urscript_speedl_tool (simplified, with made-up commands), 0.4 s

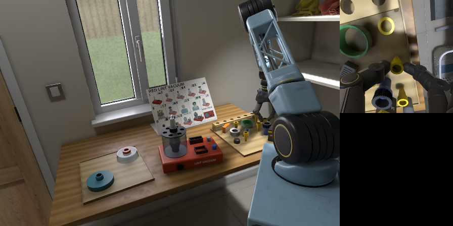R 498 631 1243, 0 100 1, 100 0 7, 21, tips 0 -22 176, 30 118 163, 0 22 178, -30 118 162. Base. Camera 699, -4 40 92, 99 10 0

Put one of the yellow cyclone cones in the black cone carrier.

speedl(in_tool([-0.010, -0.032, -0.137, 0.00, 0.00, 0.00]), a=5)
rq_move(245)
set_thumb([0.000, 0.003, -0.001])
set_index([0.000, -0.024, 0.016])
set_middle([0.000, -0.002, 0.001])
set_ring([0.000, -0.024, 0.016])
set_base([0.000, 0.000, 0.000])
